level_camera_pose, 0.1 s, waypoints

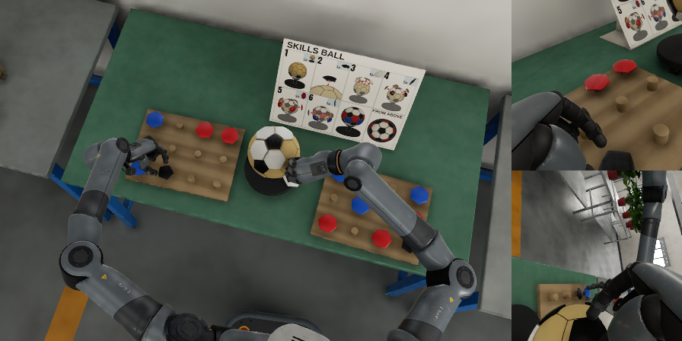R 109 1317 463, -36 80 48, -89 -13 -44, 13, tips 16 26 124, 25 67 125, 6 45 64, -14 43 56. L -300 1482 527, 32 92 -25, -48 -7 -87, 17, tips 17 -23 124, 26 -69 125, 6 -44 75, -13 -40 66. Base. Camera 2334, 0 95 33, 100 0 0
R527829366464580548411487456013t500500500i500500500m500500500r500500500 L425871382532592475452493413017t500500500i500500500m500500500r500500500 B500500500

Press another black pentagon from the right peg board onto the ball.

R525831366469584545409488459000t502507499i500493498r500499501 L427872381m500500501r500501500
